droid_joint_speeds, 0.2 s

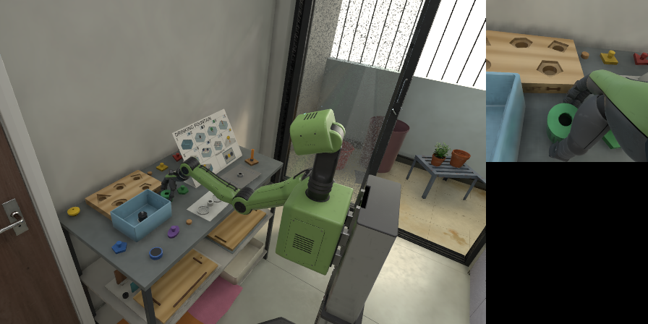R joints 49 2 62 -73 37, 740 -156 883, 11 35 -93, 86 -50 -9, 67, tips 15 5 125, 24 87 125, 6 87 125, -10 40 66. Torso joints 655. Base. Camera -29 709 1791, 35 -77 -53, -89 -45 7

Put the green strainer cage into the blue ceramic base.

[0.00, 0.00, 0.00, 0.00, 0.00, 0.38, 0.000, 0.025, 0.000, 0.000, -0.011, 0.000, 0.000, -0.011, 0.000, 0.000, 0.000, 0.000, 0.000, 0.000, 0.000, 0.00]
